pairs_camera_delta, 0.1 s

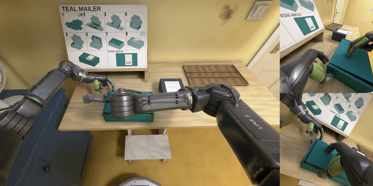R -90 59 564, -18 57 80, 7 -80 59, 75, tips 16 1 125, 24 92 125, 7 91 125, -10 40 66, -21 39 60. L -163 3 662, 46 85 27, -71 53 -47, 40, tips 15 -19 124, 24 -74 125, 6 -75 125, -10 -40 66, -22 -40 59. Base. Head 0 49. Camera 1411, 0 -66 -75

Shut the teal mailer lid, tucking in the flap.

R: position x=-1 y=+4 z=+3 rotation rx=-1.1 ry=+0.1 rz=-0.2 grip=-2 thumb thumb_x=+0 thumb_y=+0 thumb_z=+0 index index_x=+0 index_y=+0 index_z=+0 middle middle_x=+0 middle_y=-4 middle_z=+0 ring ring_x=+0 ring_y=+0 ring_z=+0 little little_x=+0 little_y=+0 little_z=+0 | L: position x=+0 y=+0 z=+0 grip=-1 thumb thumb_x=+0 thumb_y=+0 thumb_z=+0 index index_x=+0 index_y=+0 index_z=+0 middle middle_x=+0 middle_y=+0 middle_z=+0 ring ring_x=+0 ring_y=+0 ring_z=+0 little little_x=+0 little_y=+0 little_z=+0 | base forward=+0 left=+0 turn_left=+0.0
